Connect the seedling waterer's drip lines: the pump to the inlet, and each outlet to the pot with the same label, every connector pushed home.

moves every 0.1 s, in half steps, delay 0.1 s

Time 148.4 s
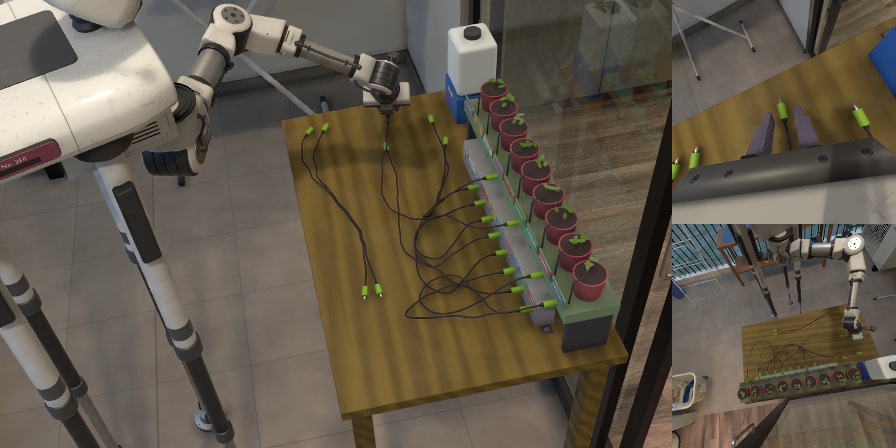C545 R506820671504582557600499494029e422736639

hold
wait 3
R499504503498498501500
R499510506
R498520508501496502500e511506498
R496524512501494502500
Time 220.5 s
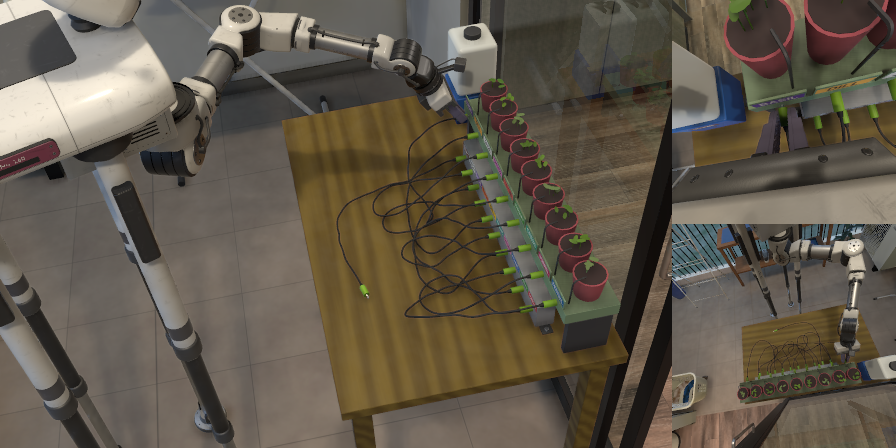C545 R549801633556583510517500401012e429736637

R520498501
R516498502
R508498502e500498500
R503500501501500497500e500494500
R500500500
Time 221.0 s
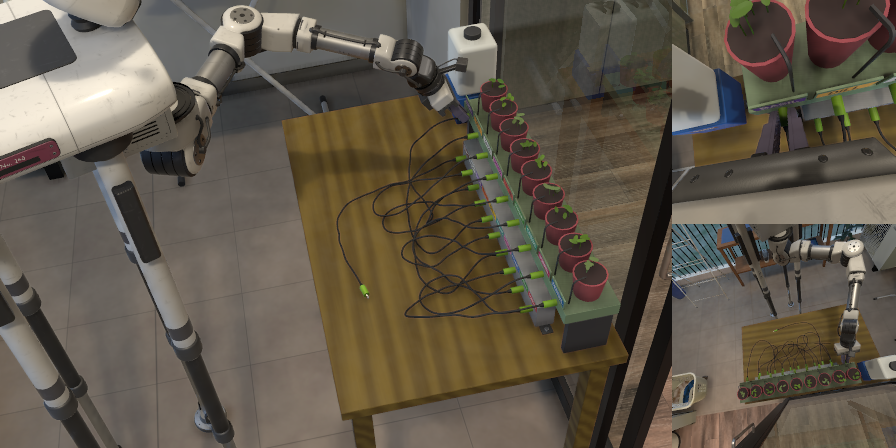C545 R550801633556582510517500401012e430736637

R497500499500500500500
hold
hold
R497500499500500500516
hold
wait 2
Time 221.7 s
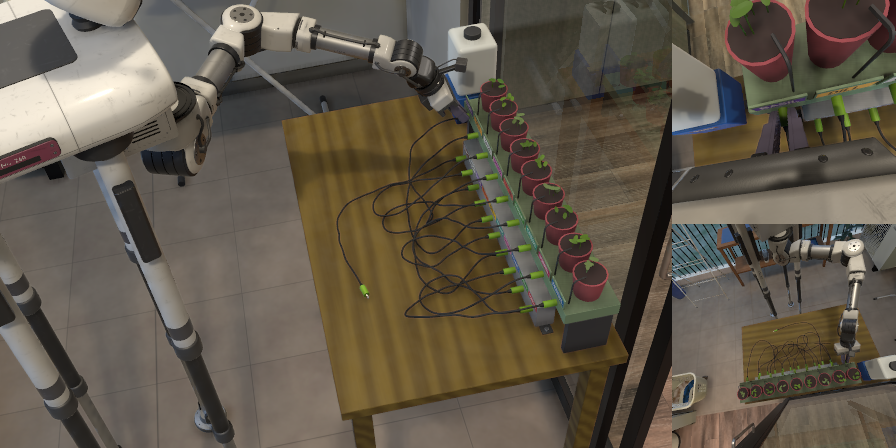C545 R550801633557582510517500401013e429735637

hold
hold
R499498498
R491484497
R478470493500502500500
R454470478500512500500
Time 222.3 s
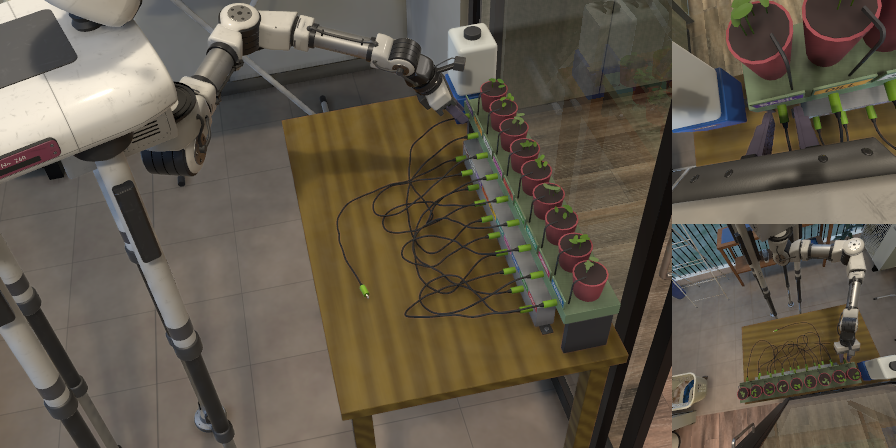C545 R549799632557582510517500401028e428735637

R431482454500524500500e437484513
R425496430500532500500e436488511
R430506412500536500500e443496509
R435512401498538501500e454502506
R442512397498538501500e469504504
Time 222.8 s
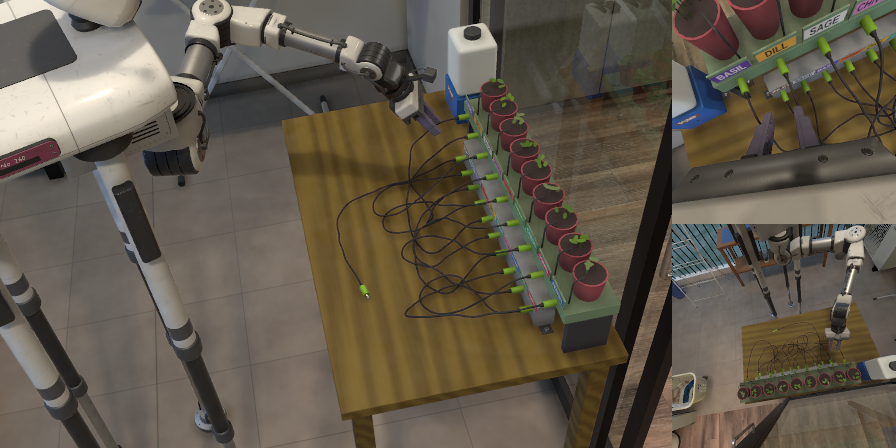C545 R531797616557582496492501400028e414731640

R445512395498538501500e478506503
R446514392499538498500e482508502
R445516395499538498500e487508502
R445514395498538501500e500508500
R447514394498538501500e507508500
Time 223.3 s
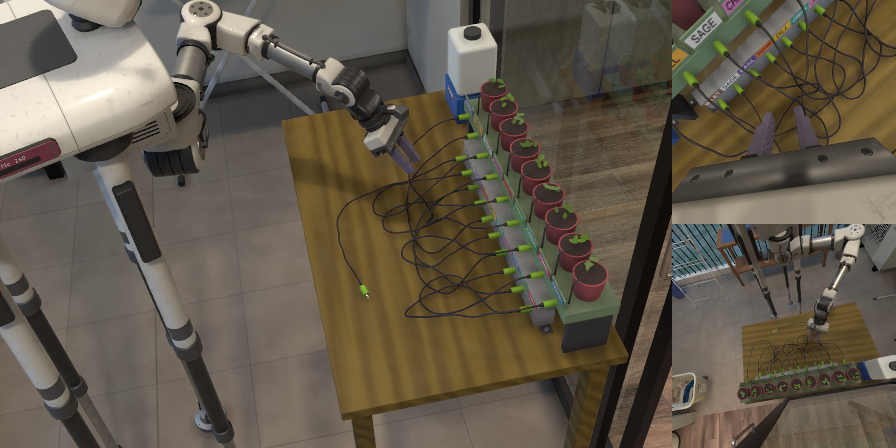C545 R517801588553582477459501409028e407732641

R447514394500538500500
R445514395500538500500
R445512395500538500500e527512497
R448516395498538501500e540508495
R451520393498538501500
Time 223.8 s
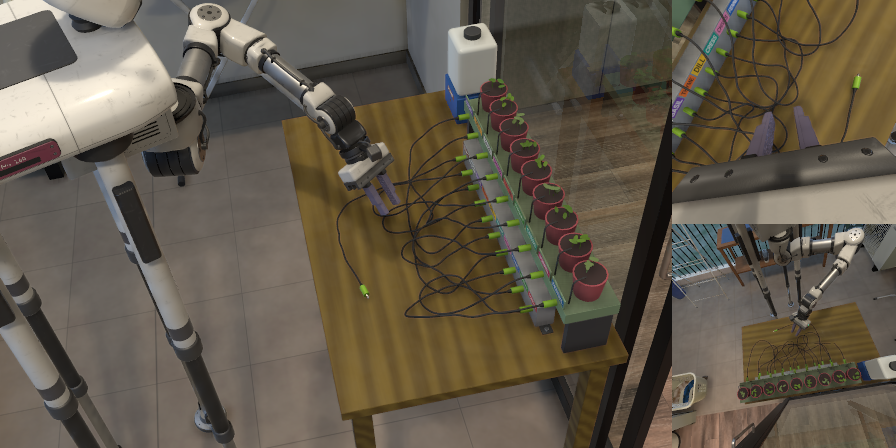C545 R503805560542582461430501428028e411735641

R453528397500538500500
R455540403500538500500
R457548416500534500500e565532486
R460550433500530500500
R469542453500522500500
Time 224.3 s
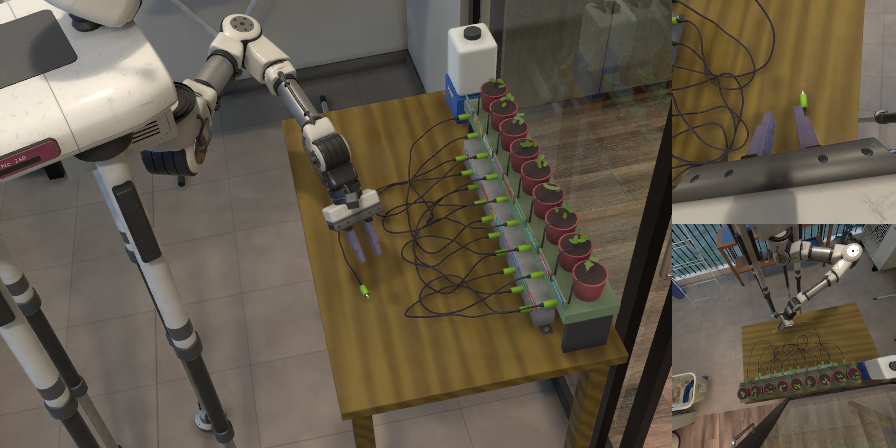C545 R491815535526582449411501455028e427742638

R480530473498514501500
R490516488
hold
hold
hold
R502506499
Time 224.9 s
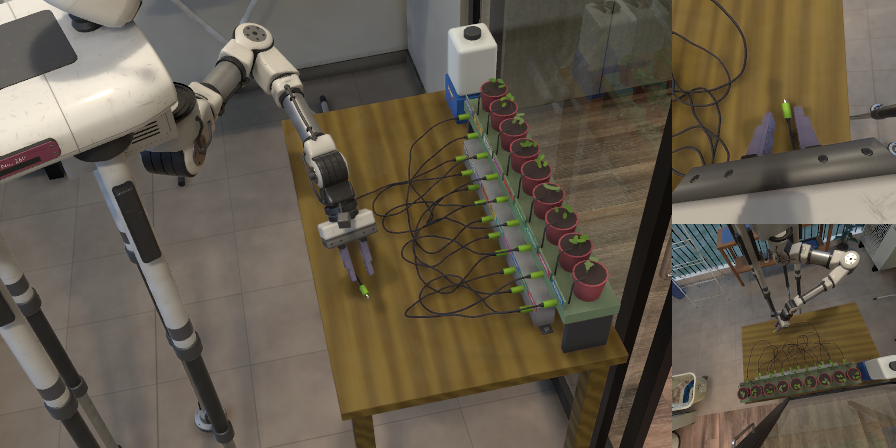C545 R487820530521582446407500463028e432747636

R501514497
R501524494502502499500
R500528493
R500524493
R501518497
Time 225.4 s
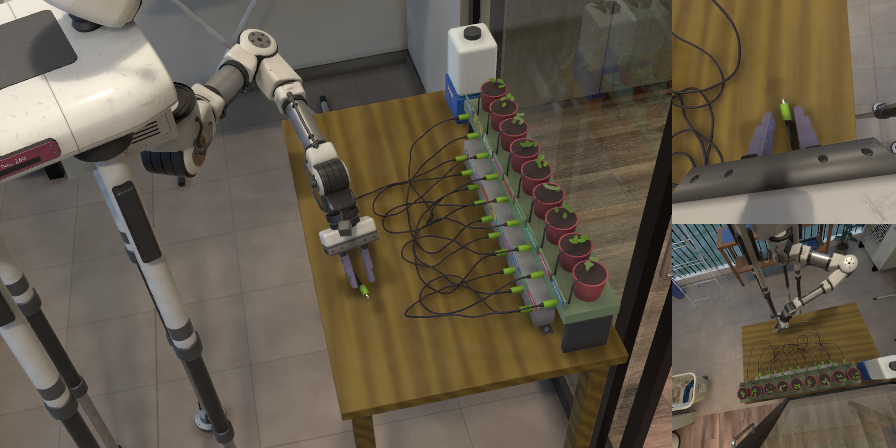C545 R487825528521582447407501464028e434750635

R500514500
R500512500
hold
hold
R500500500501500502472
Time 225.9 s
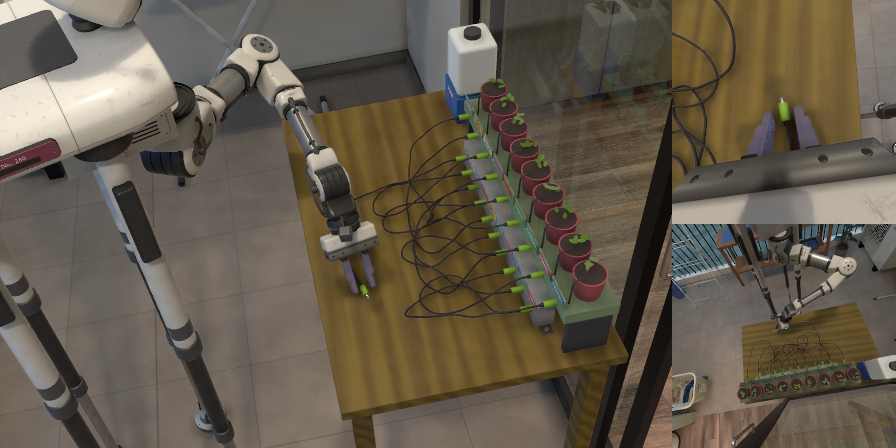C545 R487828528521582447407501464028e434753635

hold
hold
hold
hold
hold
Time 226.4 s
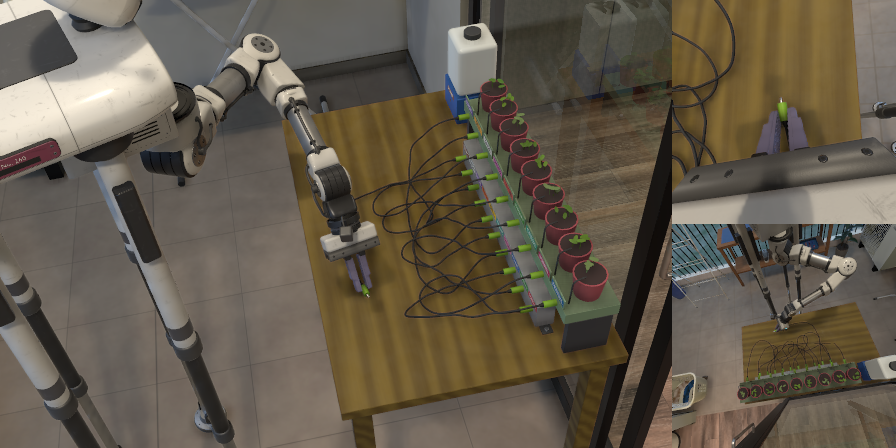C545 R487828528521582447407500464012e434753635

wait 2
R503482508
R507462517500496500500
R515438533499488498500
R525422548500482500500e459436518
R533412557500480500500
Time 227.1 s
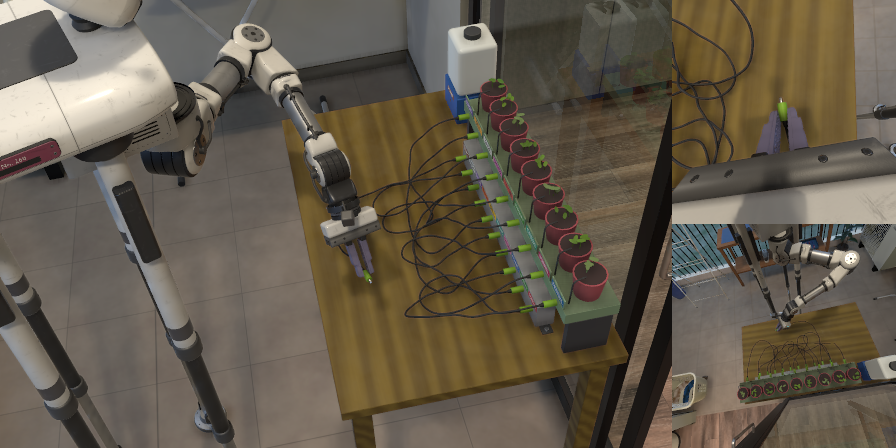C545 R489818533524582448409500458012e431747637

R538414561500480500500
R530420571500480500500
R516426583500480500500e420452510
R499440594500478500500e400460508
R487454600500478500500e389480506
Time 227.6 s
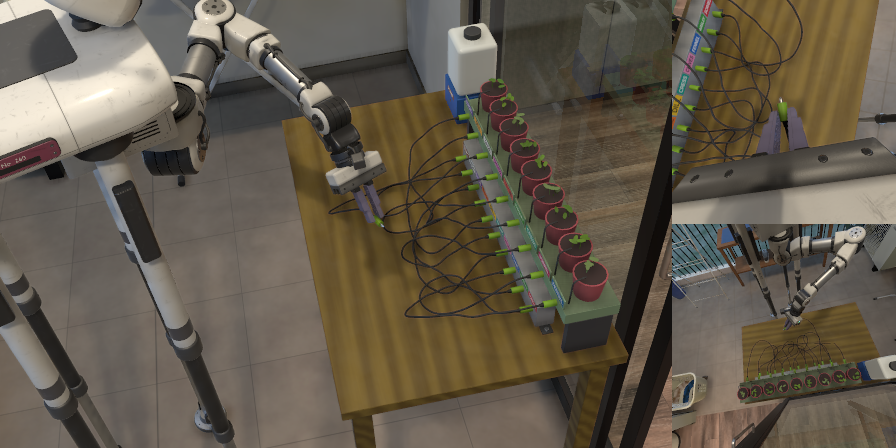C545 R496797552533582454419500442012e415731640

R476474605500478500500e383496500
R468492607500478500500e380504493
R464504610500476500500e386508484
R464506610500476500500e395510478
R469508609500476500500e404512477
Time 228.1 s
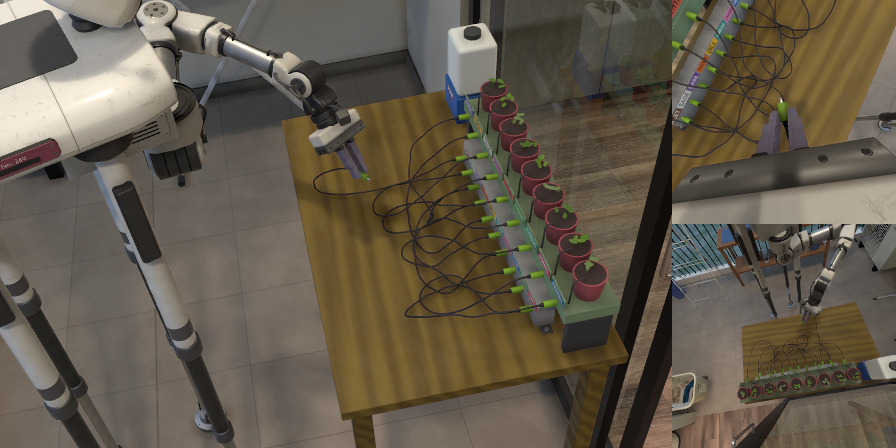C545 R488792581542582462433500426012e384730639

R473510611500474500500e423510474
R481512613500474500500e440510477
R489510615500476500500e453512483
R502508616501476502500e478512493
R514506615501476502500e500506500
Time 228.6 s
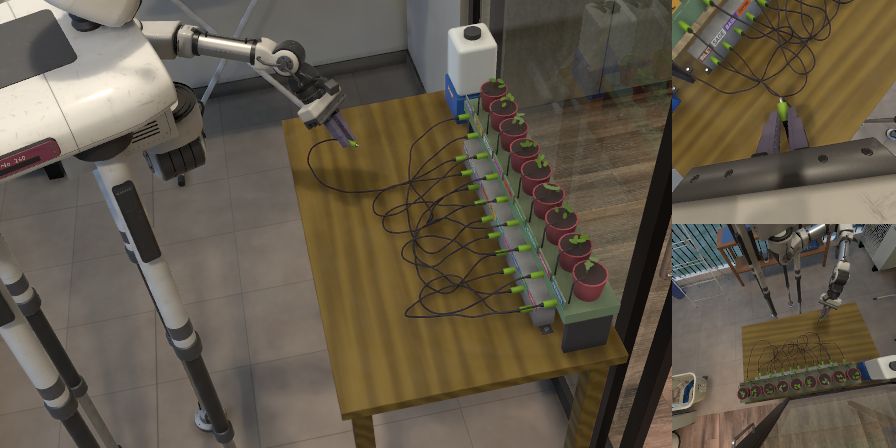C545 R483795611550582472451500413012e365733633

R532502611500476500500e523504509
R546498606502476499500e539500515
R560494599502476499500e555500521
R570492592503476501500e566498524
R579490587500476500500e578494523
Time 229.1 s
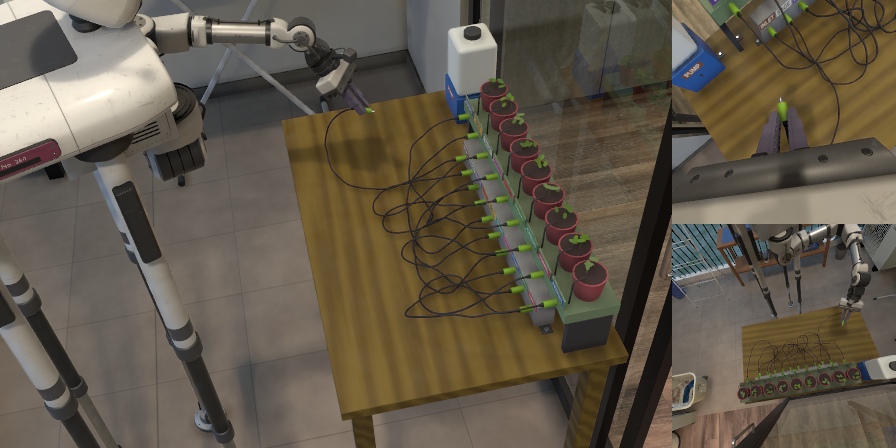C545 R494794639555582483471500404012e371734636

R583492582500476500500e583492520
R586494580502476499500e588492517
R587498577502476499500e590496513
R588516572502476499500
R586538565501476502500
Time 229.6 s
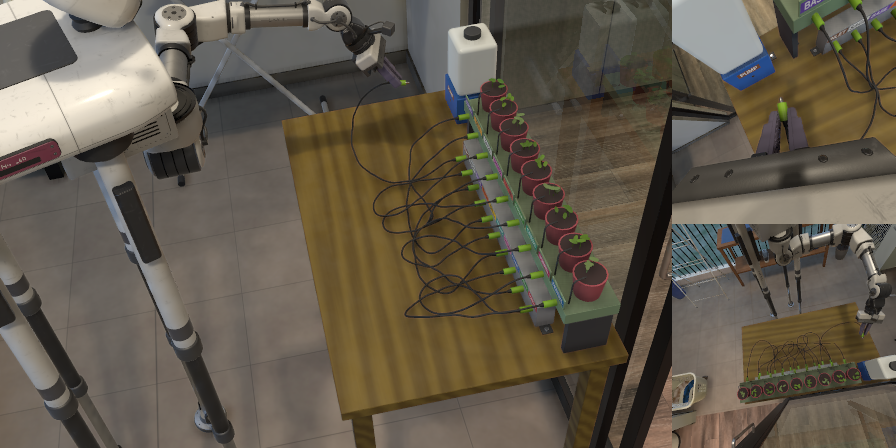C545 R515792661557582495492500400012e393734641

R579564551501476502500
R569580536502476499500e579530496
R552590521502476499500
R540586510502480499500
R528568503502488499500
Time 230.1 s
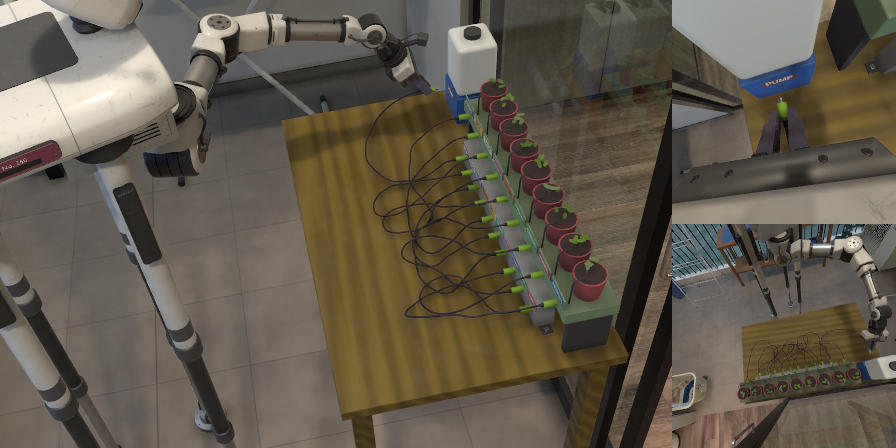C545 R533811672557582507513500401012e415742641

R519546500
R509522499500498500500
hold
hold
R500500500
hold
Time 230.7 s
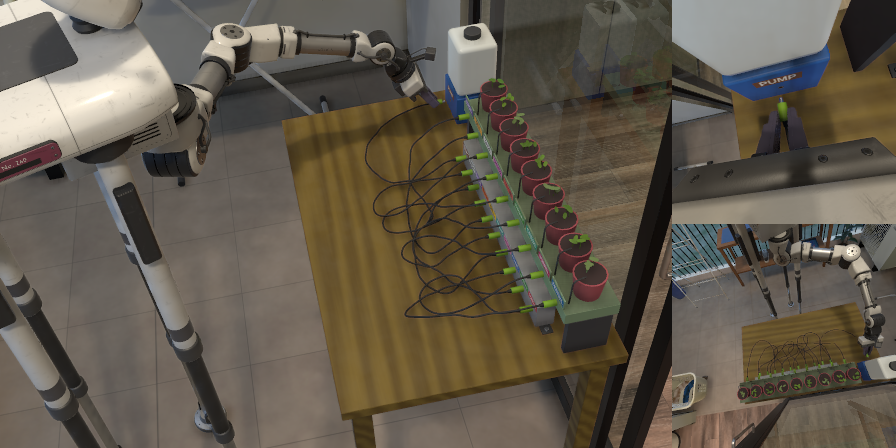C545 R536819672557582510517500401012e420748639

R508496497
R514494496e515494497
R517496496e517494496
R514498500e517496496
R511502502
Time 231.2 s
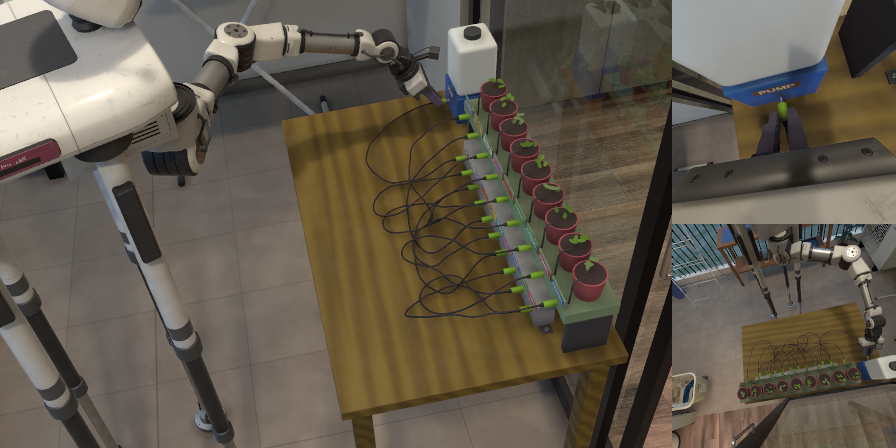C545 R539819672557582510517500401012e423747639

R512500504
R514500500
R517498501
R520498501502500496500
R522498500
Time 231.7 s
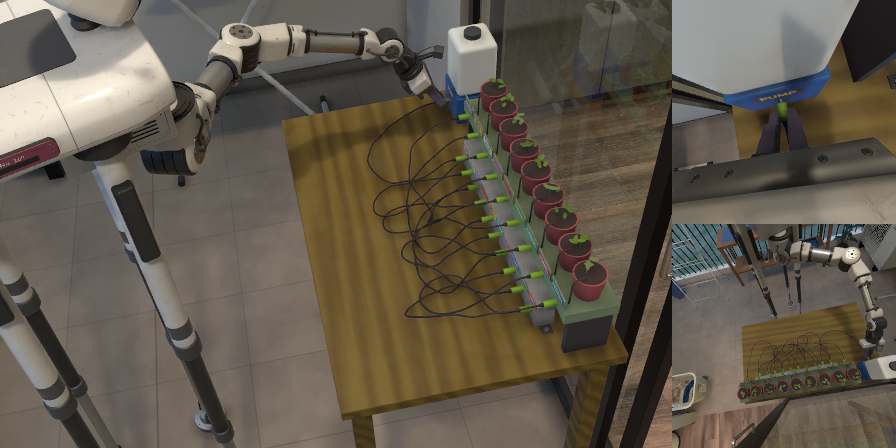C545 R540818672555583510517500401012e426747638

R522498500501500494500
hold
R510498501
R504500499501500497500
R500500500
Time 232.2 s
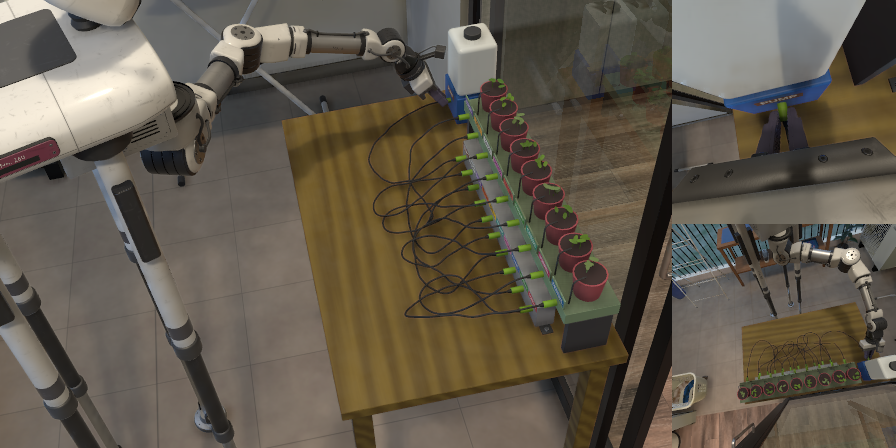C545 R542818672556582510517500401012e426748638

R497500499
hold
hold
R497500499498500501517
hold
hold
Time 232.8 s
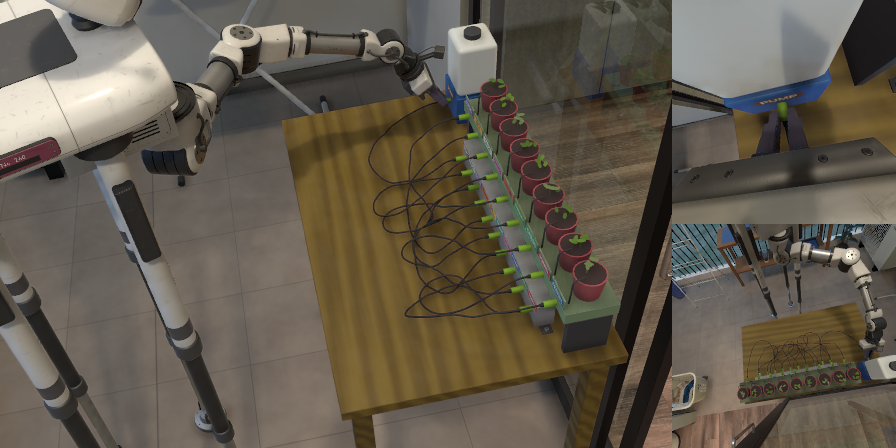C545 R542819672557582510517500401012e426748638

hold
hold
hold
R500498500
R494488499
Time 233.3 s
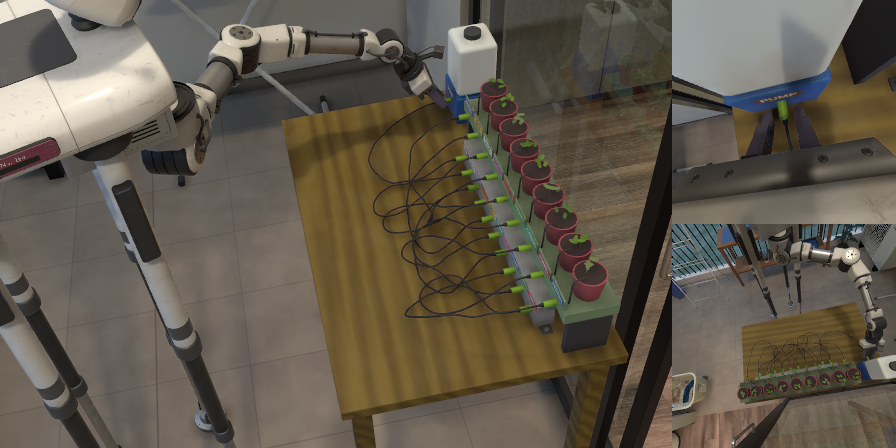C545 R541819672557582510517500401029e425748638

R484472498
R466452496
R451438491
R443426490e432438509
R441418491e436430504
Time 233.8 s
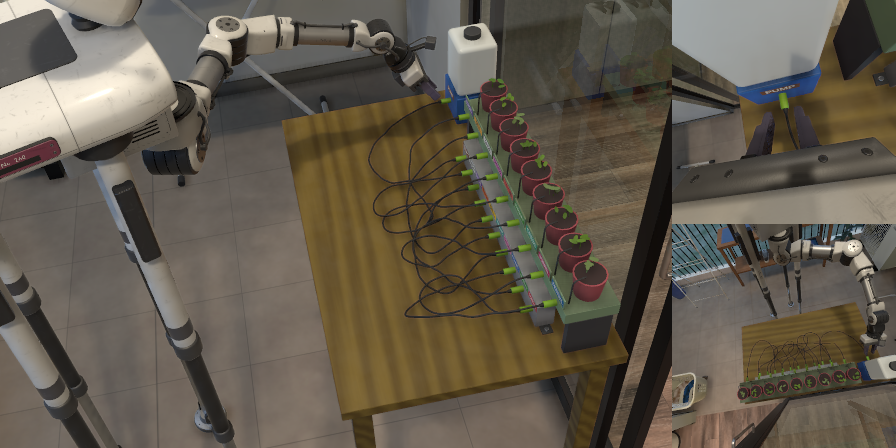C545 R535810671557582510517500402029e417742640

R440414492
R440416489
R446426490
R454436492e451458491
R468454495e467472493
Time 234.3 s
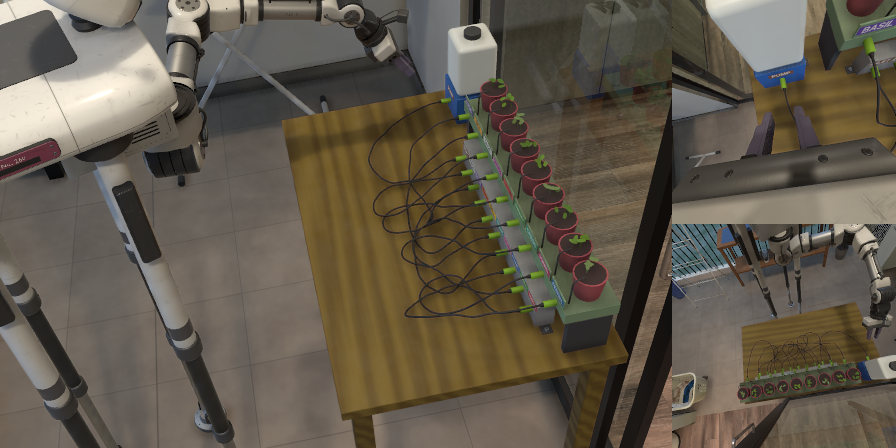C545 R519788668557582510517500402029e400727640

R481470496e480480494
R490488499e489494498
hold
hold
hold
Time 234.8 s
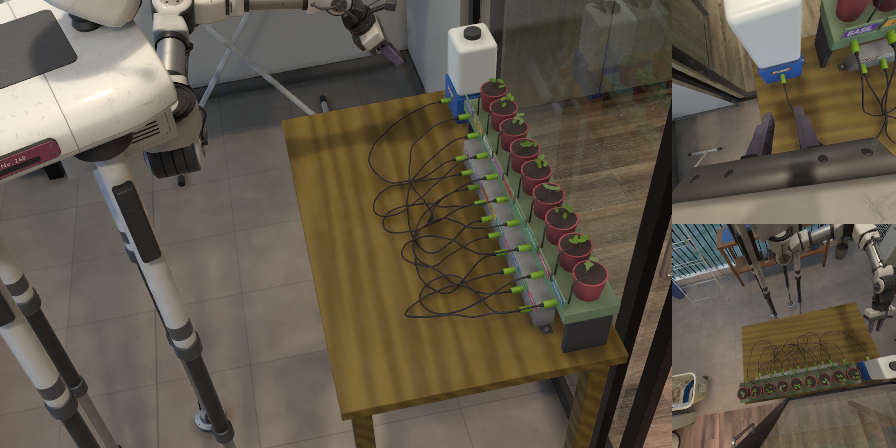C545 R514781668556582510517500401029e394722639

hold
hold
hold
hold
hold
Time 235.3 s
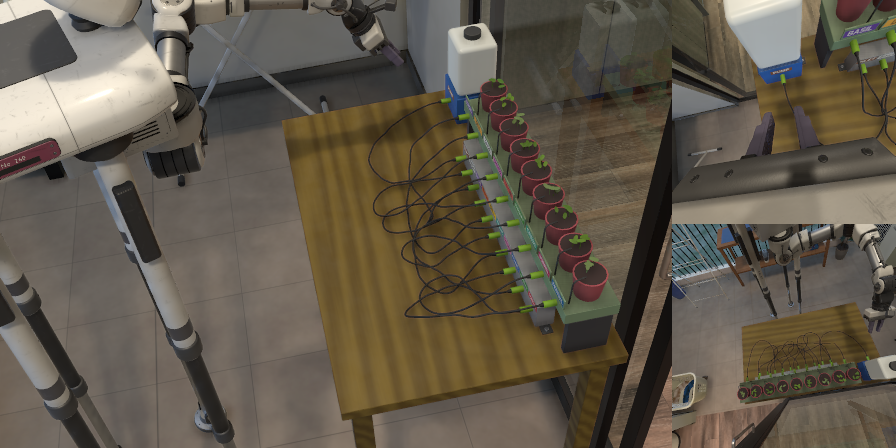C545 R514781668556582509517500401029e395722639

hold
hold
hold
hold
hold
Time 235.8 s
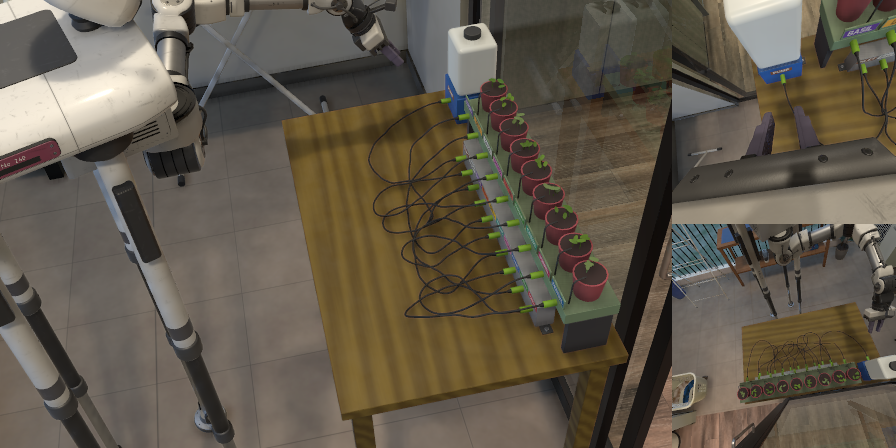C545 R514781668556582509517500401029e395722639

done
